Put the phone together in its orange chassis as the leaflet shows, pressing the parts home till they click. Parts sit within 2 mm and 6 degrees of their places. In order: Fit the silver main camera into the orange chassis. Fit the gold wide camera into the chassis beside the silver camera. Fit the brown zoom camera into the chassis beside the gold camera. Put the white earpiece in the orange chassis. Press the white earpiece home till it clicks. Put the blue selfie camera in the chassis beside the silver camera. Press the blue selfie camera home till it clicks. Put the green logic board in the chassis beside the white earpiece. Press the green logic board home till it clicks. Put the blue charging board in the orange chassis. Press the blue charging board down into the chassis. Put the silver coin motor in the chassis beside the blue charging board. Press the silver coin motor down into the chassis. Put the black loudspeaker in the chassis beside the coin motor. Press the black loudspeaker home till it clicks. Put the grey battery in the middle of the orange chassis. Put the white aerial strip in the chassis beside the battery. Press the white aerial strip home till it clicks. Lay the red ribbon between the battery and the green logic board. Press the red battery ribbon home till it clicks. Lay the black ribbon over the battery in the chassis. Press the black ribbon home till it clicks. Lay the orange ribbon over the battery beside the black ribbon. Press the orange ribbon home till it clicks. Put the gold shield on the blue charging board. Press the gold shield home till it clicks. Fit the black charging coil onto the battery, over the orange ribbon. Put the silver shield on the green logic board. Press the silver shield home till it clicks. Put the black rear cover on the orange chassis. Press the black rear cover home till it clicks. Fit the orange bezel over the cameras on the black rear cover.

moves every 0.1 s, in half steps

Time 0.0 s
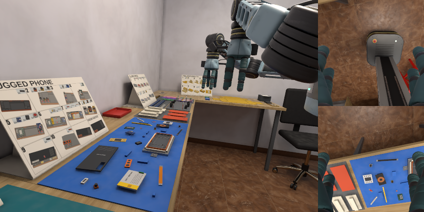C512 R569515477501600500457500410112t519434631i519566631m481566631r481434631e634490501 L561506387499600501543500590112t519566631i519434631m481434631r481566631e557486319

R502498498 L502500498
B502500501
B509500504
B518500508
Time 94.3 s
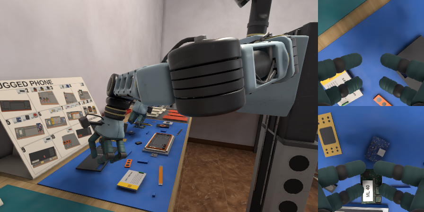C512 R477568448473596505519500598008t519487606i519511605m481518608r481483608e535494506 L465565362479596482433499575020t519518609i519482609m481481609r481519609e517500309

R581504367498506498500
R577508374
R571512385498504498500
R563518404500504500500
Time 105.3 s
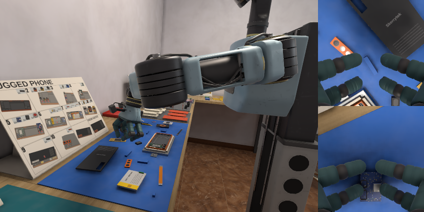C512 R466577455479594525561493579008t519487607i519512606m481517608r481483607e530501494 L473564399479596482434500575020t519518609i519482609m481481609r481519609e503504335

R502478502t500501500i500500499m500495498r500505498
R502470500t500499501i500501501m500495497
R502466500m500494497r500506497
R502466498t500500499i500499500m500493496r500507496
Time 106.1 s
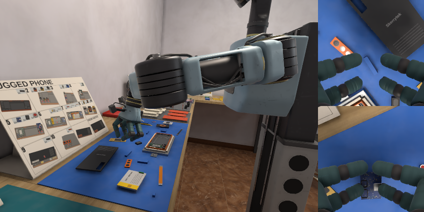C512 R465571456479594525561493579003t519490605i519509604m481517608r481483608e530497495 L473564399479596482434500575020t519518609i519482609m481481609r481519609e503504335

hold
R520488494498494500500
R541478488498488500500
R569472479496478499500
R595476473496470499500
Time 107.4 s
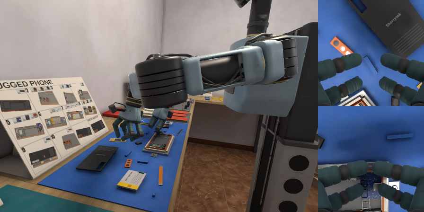C512 R501571445474596510526497597003t519490605i519509604m481517608r481483608e538495510 L473564399479596482434500575020t519518609i519482609m481481609r481519609e503504335

hold
hold
hold
R502500500
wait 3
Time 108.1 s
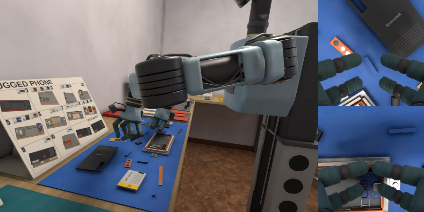C512 R503572444475596509525497597003t519490605i519509604m481517608r481483608e538495510 L473564399479596482434500575020t519518609i519482609m481481609r481519609e503504335

hold
R502500500
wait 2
R500504502
R498510502500500498500
R498514502
R498516500
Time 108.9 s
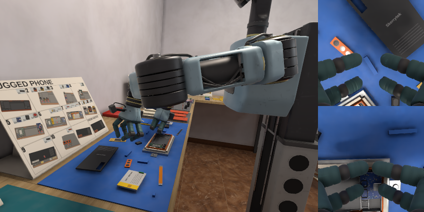C512 R502572444475596509525497597003t519490605i519509604m481517608r481483608e538496510 L473564399479596482434500575020t519518609i519482609m481481609r481519609e503504335

hold
hold
R502502500
hold
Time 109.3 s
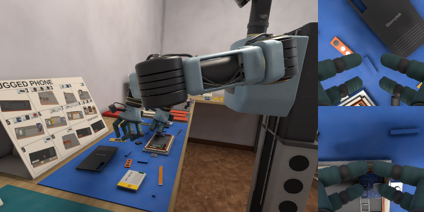C512 R502574444476597510524497597003t519490605i519509604m481517608r481483608e537497510 L473564399479596482434500575020t519518609i519482609m481481609r481519609e503504335

hold
hold
R502498500500498500500
Rt500499500
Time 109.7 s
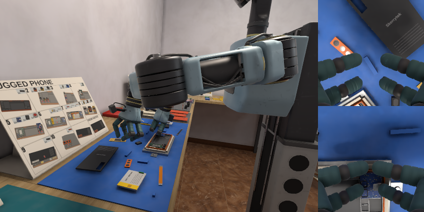C512 R502574444476597510524497597003t519490605i519509604m481517608r481483608e537497510 L473564399479596482434500575020t519518609i519482609m481481609r481519609e503504335

R502496498t500496501i500504501m500496497r500504497
R502496498t500490503i500511504m500503500r500498500
R502494498t500487504i500515505m500507502r500493502
R502494498t500499503i500502504m500501502r500499502
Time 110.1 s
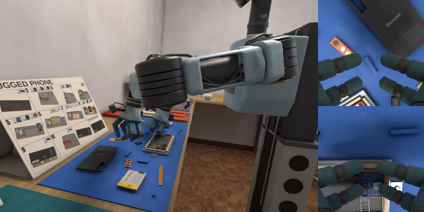C512 R502574444476597509524497597020t519481608i519517607m481519608r481481608e537496510 L473564399479596482434500575020t519518609i519482609m481481609r481519609e503504335

R502494500t500503500i500497501m500498500r500502500
R500494498t500507497i500491497m500493497r500507497
Rt500504500i500496500m500495500r500505500
R500496498t500501501i500500501m500498501r500502501
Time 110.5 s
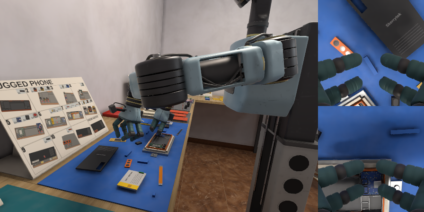C512 R502573444476597509524497597012t519485607i519513607m481516607r481484607e537496510 L473564399479596482434500575020t519518609i519482609m481481609r481519609e503504335

R500496498t500501500i500498499m500498499r500502499
Rt500501501i500500501m500498501r500502501
R500500498t500502499i500497499m500497499r500503499
R500502498t500504498i500494497m500494497r500506497
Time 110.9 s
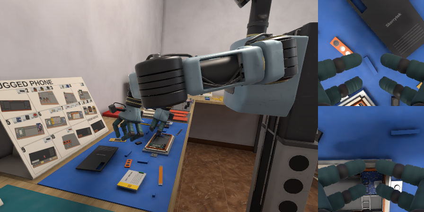C512 R502573444476597509524496597010t519487609i519512608m481514608r481486608e537496509 L473564399479596482434500575020t519518609i519482609m481481609r481519609e503504335

R502506498t500500501i500501501m500500501r500500501
R502508498t500499501
R502514498
R502516500
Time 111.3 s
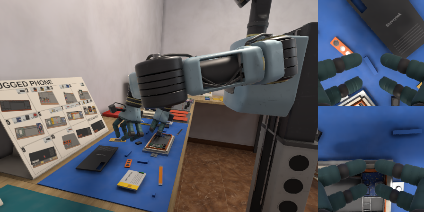C512 R502574444476597509524497597010t519487609i519512609m481513609r481487609e537497509 L473564399479596482434500575020t519518609i519482609m481481609r481519609e503504335

R502514500
hold
Rm500502503
hold
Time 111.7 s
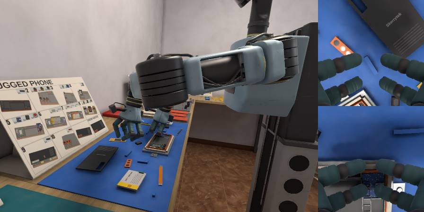C512 R502575443476597509524497597011t519487609i519513609m481512606r481488608e537497509 L473564399479596482434500575020t519518609i519482609m481481609r481519609e503504335

Rm500503505r500498502
hold
R502506500m500503506r500498503
R500496500m500504506
R500484502t500498500i500502500m500506507r500496503
R489472512500500502500m500507506r500495503
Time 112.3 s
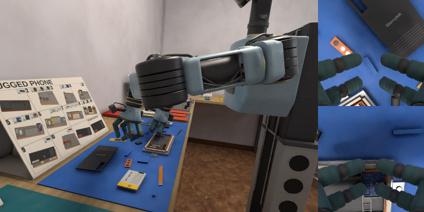C512 R502574443477597509524497597011t519486609i519513609m481513609r481486610e537497509 L473564399479596482434500575020t519518609i519482609m481481609r481519609e503505335

R478462530m500507505r500497501
R458460557497498504500m500502501r500500499
R441464582497496504500m500498497
R425474604497496504500
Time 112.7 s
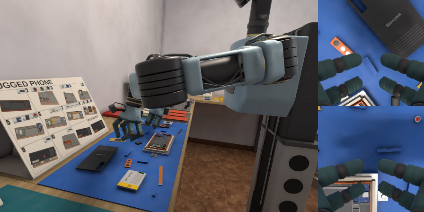C512 R495568452475597508522498597014t519485609i519515609m481517611r481484610e541493514 L473564399479596482434500575020t519518609i519482609m481481609r481519609e503504335

R417486612498496502500
R415498612498496502500
R421510603497496504500m500499499
R436522587497496504500
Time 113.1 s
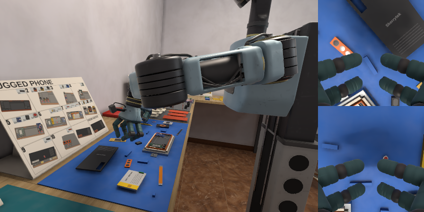C512 R481568469475597505520500598014t519485609i519515609m481516609r481484609e546493520 L473564400479596482434500575020t519518609i519482609m481481609r481519609e503504335

R452528568 L502498498
R471524543e500506500
R485514524500498502500
hold
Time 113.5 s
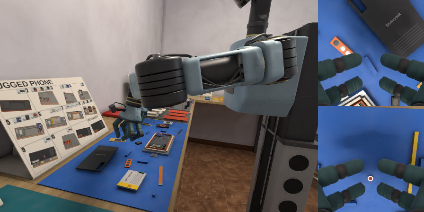C512 R476571476474596504519501598014t519485609i519515609m481515609r481484609e547494521 L473564399479596482434500575020t519518609i519482609m481481609r481519609e503505335

hold
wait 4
R503498496
hold
hold
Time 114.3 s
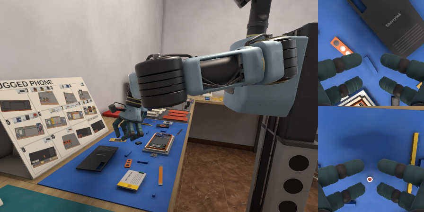C512 R476571476473596504519501598014t519485609i519515609m481515609r481484609e547494521 L473564399479596482434500575020t519518609i519482609m481481609r481519609e503505335

hold
hold
R503514496
R503528494
R503538494500500498500
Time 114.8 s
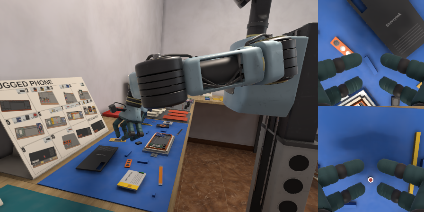C512 R476573476474596504519501598014t519485609i519515609m481515609r481484609e547494520 L473564399479596482434500575020t519518609i519482609m481481609r481519609e503505335

R503538496
R502530498
R502522498
hold
